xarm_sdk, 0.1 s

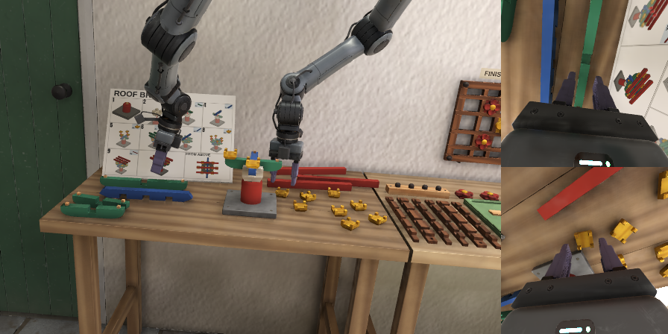R 311 -81 57, 0 0 -100, -76 -65 0, 53. L 517 246 72, 14 22 -97, 85 -53 0, 34. Base. Camera -670 707 508, 79 -53 -32, -54 -84 7
right.set_servo_cartesian([310.7, -80.6, 56.5, 179.9, 0.1, -49.1])
right.set_gripper_position(475)
left.set_servo_cartesian([516.8, 246.3, 72.3, 179.9, -14.9, 58.1])
left.set_gripper_position(312)
base.move(0.0, 0.0, 0.0)

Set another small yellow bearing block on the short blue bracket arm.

right.set_servo_cartesian([310.7, -80.6, 46.5, 179.9, 0.1, -49.1])
left.set_servo_cartesian([516.8, 246.2, 72.3, 179.9, -14.9, 58.1])
base.move(0.0, 0.1, 0.0)
